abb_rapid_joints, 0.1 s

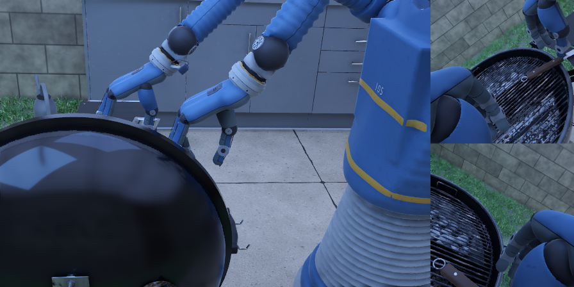R joints 120 -12 20 67 -59 -21 67, 891 24 817, 5 8 -100, 100 0 5, 60, tips 26 32 198, 38 118 200, 7 118 200, -22 119 194. L joints 148 -5 -6 114 -78 10 76, 690 271 872, -2 0 -100, -100 9 2, 43, tips 26 -40 198, 37 -110 200, 7 -110 199, -22 -110 194. Torso joints 125. Camera 805 1404 1469, -11 -89 -44, -99 10 5
T_ROB_R: MoveAbsJ [120.1,-11.7,20.0,67.2,-58.5,-21.5,67.0], vmax, fine, tool0;
T_ROB_R: g_MoveTo 60.3;
T_ROB_R: Set_thumb [26.4,31.5,197.8];
T_ROB_R: Set_index [37.6,117.6,200.1];
T_ROB_R: Set_middle [7.0,117.8,199.6];
T_ROB_R: Set_ring [-21.8,118.9,194.0];
T_ROB_L: MoveAbsJ [147.7,-5.0,-6.0,113.8,-77.7,10.5,75.7], vmax, fine, tool0;
T_ROB_L: g_MoveTo 43.3;
T_ROB_L: Set_thumb [26.4,-40.5,197.9];
T_ROB_L: Set_index [37.0,-109.5,199.8];
T_ROB_L: Set_middle [7.3,-109.8,199.4];
T_ROB_L: Set_ring [-21.8,-110.4,193.6];
Set_torso [124.9];

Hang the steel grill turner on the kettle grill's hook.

T_ROB_R: MoveAbsJ [123.7,-5.7,23.0,70.3,-57.9,-23.5,61.2], vmax, fine, tool0;
T_ROB_R: g_MoveTo 60.0;
T_ROB_R: Set_thumb [26.6,31.6,197.8];
T_ROB_R: Set_index [37.5,117.6,200.1];
T_ROB_R: Set_middle [7.0,117.9,199.5];
T_ROB_R: Set_ring [-21.8,119.0,193.9];
T_ROB_L: MoveAbsJ [143.5,-5.1,-1.8,106.4,-87.0,8.4,85.2], vmax, fine, tool0;
T_ROB_L: g_MoveTo 43.6;
T_ROB_L: Set_thumb [26.0,-40.3,197.5];
T_ROB_L: Set_index [37.7,-109.1,199.5];
T_ROB_L: Set_middle [7.3,-109.8,199.3];
T_ROB_L: Set_ring [-21.8,-110.4,193.7];
